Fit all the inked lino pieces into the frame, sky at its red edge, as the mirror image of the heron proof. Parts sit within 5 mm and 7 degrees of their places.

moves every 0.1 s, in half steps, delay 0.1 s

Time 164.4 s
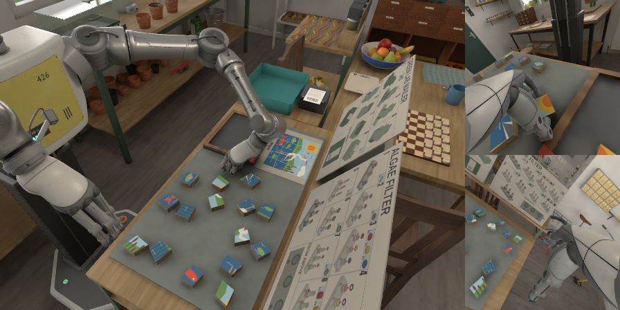C544 R428621331500600500589500454104t509490633i525612635m507613635r489613631e359591271 L498700439485596522583500556029t515481623i516418624m507453580r489456571e478611496

Lt499501502i500501500
Lt500497502i501505499m500500498r500500498
Lt500491500i501509497m500500496r500500497
Lt500488499i501510497r500500497
Lt501487496i502512496m500500497r500500497
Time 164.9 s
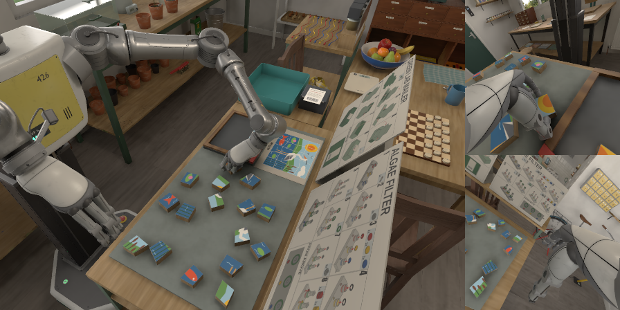C544 R428621331500600500589500454104t509490633i525612635m507613635r489613631e359591271 L498700439485596522583500556028t514480624i517420624m507453577r489456569e478611496

Lt501488495m500500497r500500497
Lt501488496m500500497r500500497
L497494500t500488497i501511497m500500497r500499497
L497488500t501488498m500500497r500499497
L497470500t501489498m500500497r500499497
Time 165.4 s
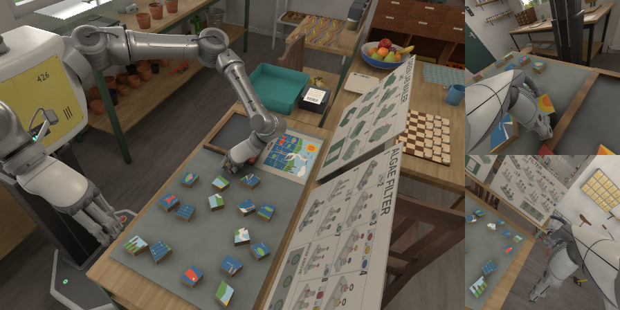C544 R428621331500600500589500454104t509490633i525612635m507613635r489613631e359591271 L498699439485596522583500556027t515480622i517420623m507453572r489456564e478610496

L497454500t501489498m500500497r500499497
L500448503500504500500t501488498m500500497
L500454506500510500500t501488498m500499498r500499498
L505466510500518500500t501488498m500499498r500499499
L508480512502524501500t501489498
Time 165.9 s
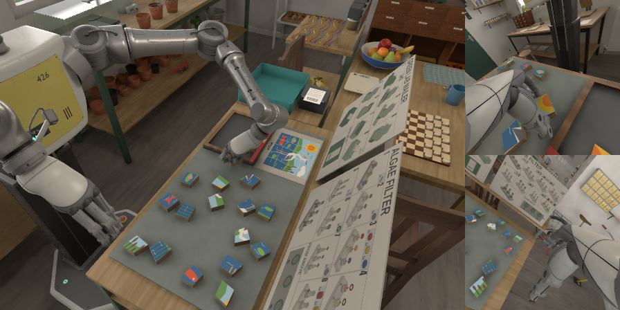C544 R428621331500600500589500454104t509490633i525612635m507613635r489613631e359591271 L499688440487596523587500550027t515480622i517420623m507452568r489454560e478605498

L510490516502532501500t501488498
L511496518500536500500t501488498e508502472
L512498520500538500500t501488498e508502472
L512496520500538500500t501488498e508500472
L512498520501538498500t501488498
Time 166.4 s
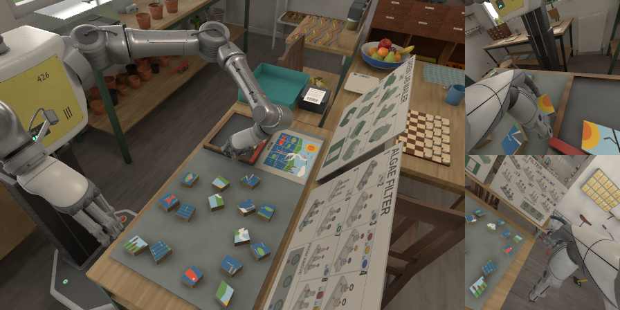C544 R428621331500600500589500454104t509490633i525612635m507613635r489613631e359591271 L503687445494597525598501521027t515480622i517420623m507452567r489454560e480605493

L512498520501538498500t501488498
L510498519501540498500t501488498
L513498519500540500500t501488498
L512498520500538500500t501488498
L512498520500538500500t501488498
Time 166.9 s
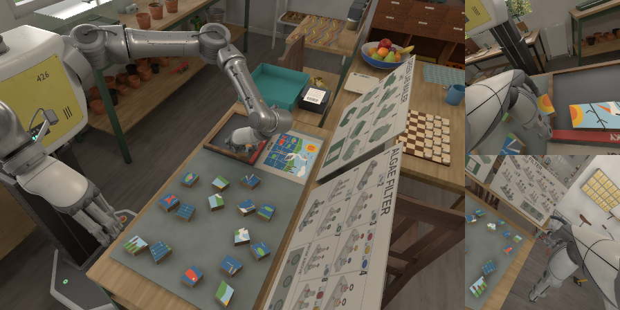C544 R428621331500600500589500454104t509490633i525612635m507613635r489613631e359590271 L507687450503597526599501486027t515480622i517420623m507452567r489454560e480605491

L510498522501538498500t501488498
L512498520501538498500t501488498
L509500518500532500500t501488498e501496496
L507502514498524499500t501488498
L505504510498516499500t501488498
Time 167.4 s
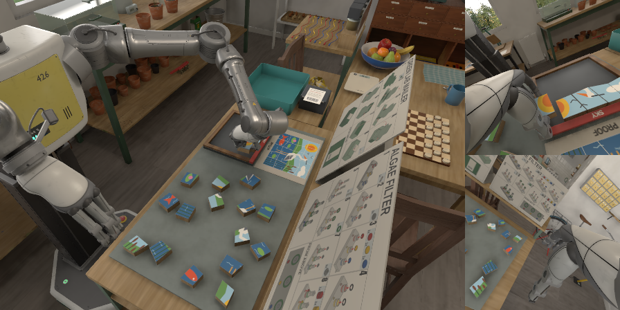C544 R428621331500600500589500454104t509490633i525612635m507613635r489613631e359590271 L510688455511597523590500457027t515480622i517420623m507452567r489454560e480604492

L502504507501510498500t501488498
L499504504t501488498
L497506500500502500500t501488498
Lt501488498
Lt501488498
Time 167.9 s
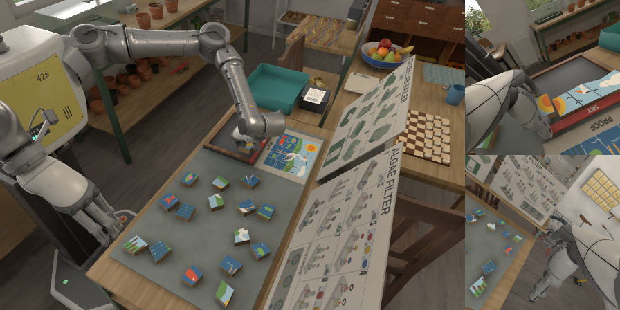C544 R428621331500600500589500454104t509490633i525612635m507613635r489613631e359590271 L511690455512597523588500453027t515480622i517420623m507452567r489454560e480605492

Lt501488498
Lt501488498
Lt501488498
Lt501488498
L499498502t501488498
L499500502502498501500t501488498
L502504501503494503500t501488498
L500508500t501488498
L500510500t501488498
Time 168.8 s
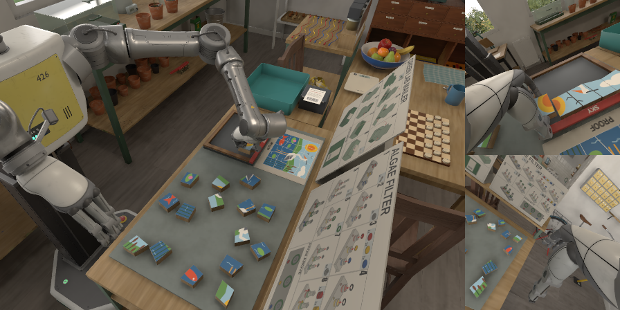C544 R428621331500600500589500454104t509490633i525612635m507613635r489613631e359590271 L511690456511597524589501455027t515480622i517420623m507452567r489454560e480606491

L499510502t501489498
L497510503t501489498
L499508504t501488498
L500508506t501488498
L500510503t501488498
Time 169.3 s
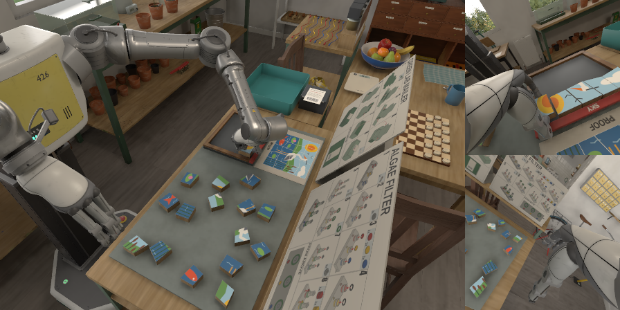C544 R428621331500600500589500454104t509490633i525612635m507613635r489613631e359590271 L512693456510596524589502455027t515480622i517420623m507452567r489454560e480608490

L500510500t501489498
L501510498t501489498
L500508500t501488498
L498508499t501488498
L498504499t501488498
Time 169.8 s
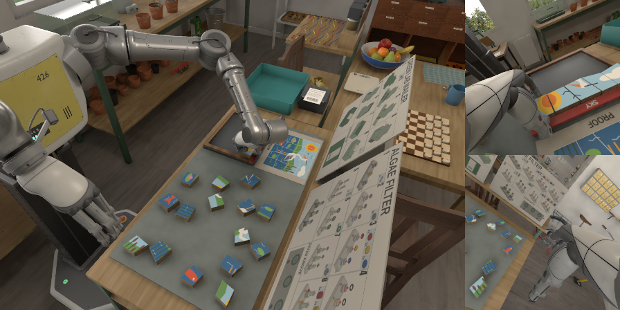C544 R428621331500600500589500454104t509490633i525612635m507613635r489613631e359590271 L512696456510596524589502455027t515480622i517420623m507452567r489454560e480610488

Lt501489498
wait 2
Lt500494499i501506498
L497500500t500499500i500501500
Lt500501500i500499500
Lt500501500
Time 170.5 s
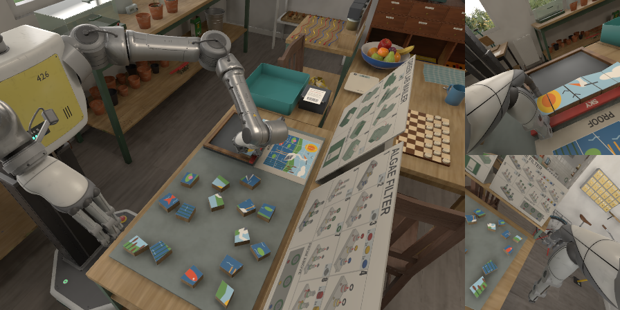C544 R428621331500600500589500454104t509490633i525612635m507613635r489613631e359590271 L512697456510597524589502455029t515480622i517419623m507452567r489454560e480610488

Lt500501500
Lt500501501i500499500
Lt499503502i499497502
Lt499503503i499496503
Li500498502
hold
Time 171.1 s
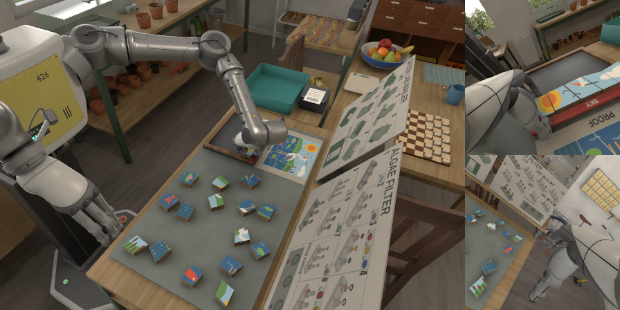C544 R428621331500600500589500454104t509490633i525612635m507613635r489613631e359590271 L512697456510596524589502455033t514483624i516415626m507452567r489454560e480610488

L500492500t499503502
L500472500
L497460497500498500500t500502500m500501502r500501502
L491462495500494500500t500499499m500501506r500501505
L483476486500488500500m500502508r500501506
